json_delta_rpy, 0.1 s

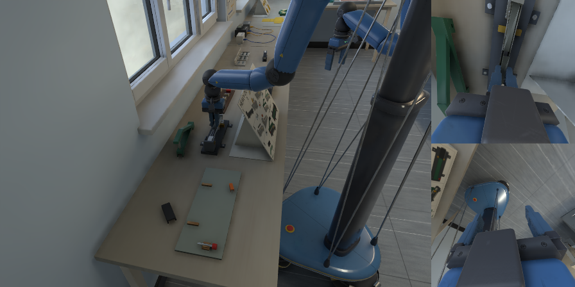R 260 -240 1011, 0 0 -100, 0 -100 0, 94. L 462 319 824, 0 -1 -100, -76 -65 0, 12. Base. Camera -397 892 1501, 66 -44 -61, -59 -81 -6

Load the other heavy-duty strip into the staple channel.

{"left": {"position": {"x": 0.6, "y": -0.2, "z": -3.5}, "grip": 0.09}}
